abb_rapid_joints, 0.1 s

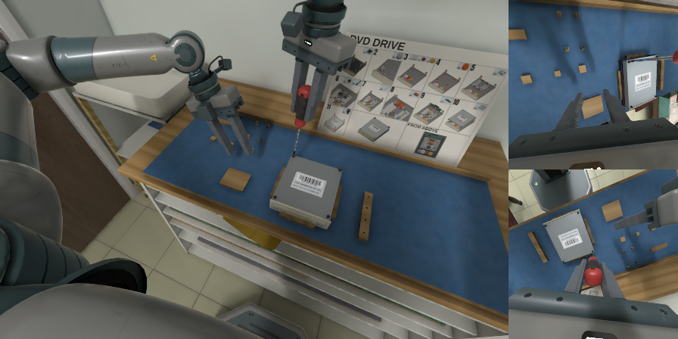R joints 124 0 -113 85 -53 74 101, 567 97 203, 1 1 -100, 49 87 1, 33. L joints 93 63 -91 120 -75 71 54, 506 238 79, -1 -40 -92, -2 -92 40, 50. Torso joints 590. Camera 126 32 510, 59 25 -77, 39 -92 0
T_ROB_R: MoveAbsJ [124.1,0.5,-113.0,84.8,-53.2,73.7,101.5], vmax, fine, tool0;
T_ROB_R: g_MoveTo 32.7;
T_ROB_L: MoveAbsJ [93.0,62.7,-91.5,120.1,-74.8,70.9,53.7], vmax, fine, tool0;
T_ROB_L: g_MoveTo 50.2;
Set_torso [589.5];

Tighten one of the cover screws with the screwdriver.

T_ROB_R: MoveAbsJ [119.3,1.9,-106.4,84.1,-58.9,78.7,65.9], vmax, fine, tool0;
T_ROB_R: g_MoveTo 22.7;
T_ROB_L: MoveAbsJ [92.9,62.8,-91.5,120.1,-74.9,70.8,53.6], vmax, fine, tool0;
